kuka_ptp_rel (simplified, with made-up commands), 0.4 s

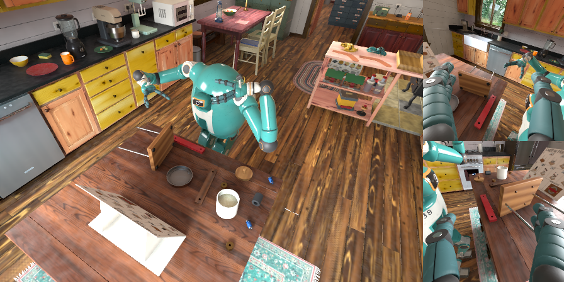R joints 29 60 -1 121 122 -67 44, 364 -141 1119, 6 94 -33, 100 -3 9, 126, tips 0 -75 146, 12 74 147, -12 74 147. L joints 34 63 56 135 -65 84 -64, 271 256 1332, 62 -77 -16, -75 -64 14, 126, tips 0 75 145, 12 -74 147, -12 -74 147. Torso joints 486. Base. Camera 980 937 1898, -53 -52 -67, -72 69 3

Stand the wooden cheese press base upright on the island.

R: PTP_REL {A1 -0.04, A2 0.07, A3 0.05, A4 0.32, A5 -0.07, A6 0.15, A7 0.21}
L: PTP_REL {A1 -0.07, A2 -0.07, A3 0.41, A4 0.01, A5 0.23, A6 0.20, A7 0.02}
SET_base({forward 38.3, left -38.2, turn_left 0.51})
